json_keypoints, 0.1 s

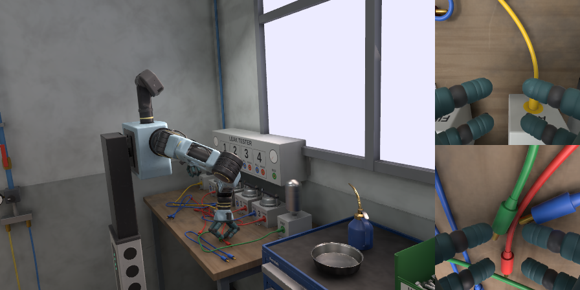R 270 -266 11, -19 -21 -96, 98 6 -20, 22, tips 19 -19 110, 19 19 109, -19 20 109, -19 -19 109. L 442 479 102, 0 0 -100, 0 100 0, 23, tips 19 19 109, 19 -20 109, -19 -20 109, -19 20 109. Base. Camera -317 -1503 674, 42 89 -17, 89 -44 -7
{"right": {"points": [292.0, -239.9, 125.6, 248.9, -267.0, 14.9, 290.3, -264.3, 6.2], "thumb": [18.9, -19.2, 109.5], "index": [18.6, 19.4, 108.9], "middle": [-18.6, 20.1, 109.2], "ring": [-18.6, -19.2, 109.3]}, "left": {"points": [442.0, 478.9, 221.9, 442.3, 500.0, 101.8, 442.2, 457.0, 101.9], "thumb": [18.7, 19.4, 109.3], "index": [18.6, -19.8, 109.1], "middle": [-18.6, -20.0, 108.9], "ring": [-18.6, 19.9, 109.1]}, "base": [0.0, 0.0, 0.000]}

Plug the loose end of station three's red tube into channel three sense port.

{"right": {"points": [289.0, -243.5, 126.2, 247.2, -266.9, 14.1, 289.4, -264.2, 6.1], "thumb": [19.0, -20.0, 108.9], "index": [18.6, 20.1, 109.7], "middle": [-18.6, 20.0, 109.3], "ring": [-18.6, -19.6, 109.6]}, "left": {"points": [441.9, 478.9, 221.9, 442.3, 499.9, 101.8, 442.1, 457.0, 102.0], "thumb": [18.7, 19.4, 109.4], "index": [18.6, -19.8, 109.2], "middle": [-18.6, -20.3, 108.9], "ring": [-18.6, 20.4, 108.9]}}
